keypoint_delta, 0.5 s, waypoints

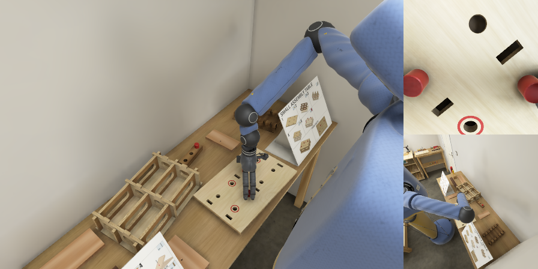R 154 1026 823, 0 100 0, 1 0 -100, 152, tips 0 -92 176, 15 92 178, -15 90 178. Base. Camera 1083, -3 67 74, 100 5 0

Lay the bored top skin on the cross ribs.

R500500500500501484499501516t500510504i500490503m500492503 B500500500
